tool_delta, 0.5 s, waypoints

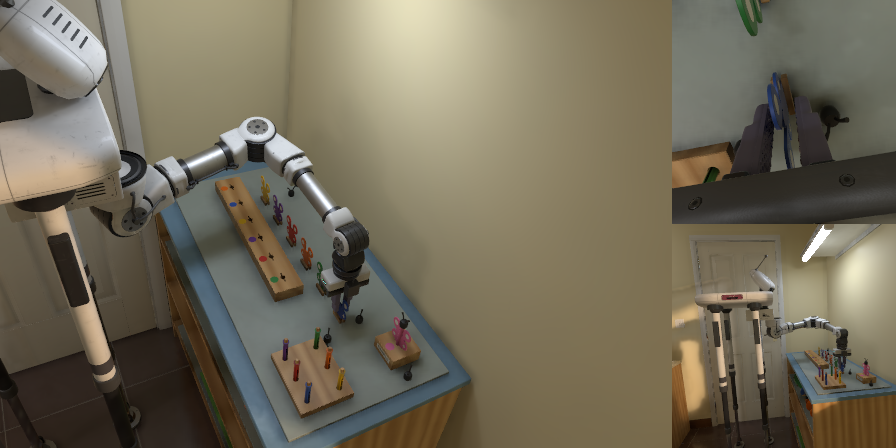R 112 1058 912, 0 100 1, 89 0 46, 20. Base. Camera 1117, 6 66 75, 100 -9 0

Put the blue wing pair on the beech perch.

R500500492500500500480 B500500500
